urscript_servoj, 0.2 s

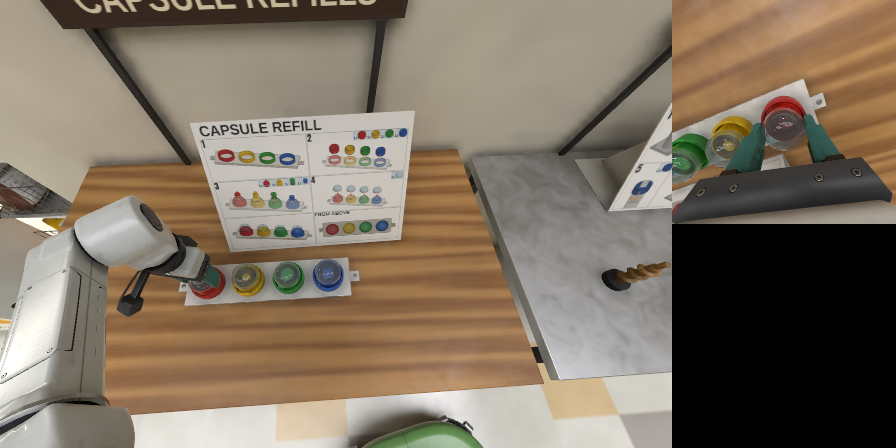R joints -79 73 100 57 -81 -72 42, 737 413 60, 0 0 -100, 39 92 0, 55. Torso joints 546. Base. Head -15 62. Camera 504 178 608, 45 -12 -88, -26 -97 0
servoj([-1.3789, 1.2690, 1.7497, 0.9960, -1.4051, -1.2640, 0.7353])
rq_move(107)
set_torso([0.546])
set_base([0.000, 0.000, 0.0000])
set_head([-0.2622, 1.0812])

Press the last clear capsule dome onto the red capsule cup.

servoj([-1.3692, 1.2489, 1.7547, 0.9672, -1.4021, -1.2444, 0.7507])
rq_move(136)
set_base([0.000, 0.000, 0.0002])
set_head([-0.2615, 1.0789])
